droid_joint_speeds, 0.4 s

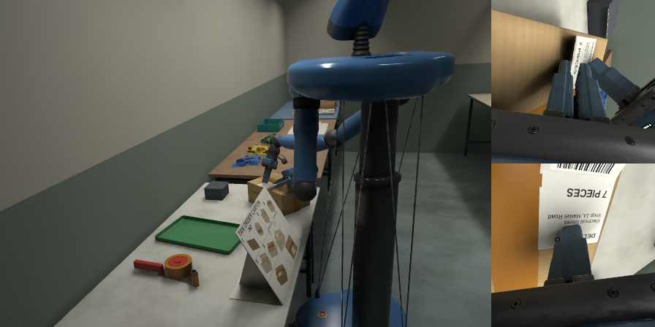R joints -46 45 45 23 -81 1, 459 304 140, -17 39 -91, -65 64 40, 0. L joints -28 -31 124 -59 -73 -22, 370 268 147, 66 57 -48, 46 20 87, 8. Torso joints 702. Base. Camera -1360 822 850, 93 -21 -30, -24 -97 -7

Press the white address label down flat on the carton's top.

[0.00, 0.01, -0.01, 0.00, 0.00, 0.00, 1.00, -0.05, -0.01, 0.03, 0.00, -0.06, 0.01, 0.87, 0.000, 0.000, 0.000, 0.000]
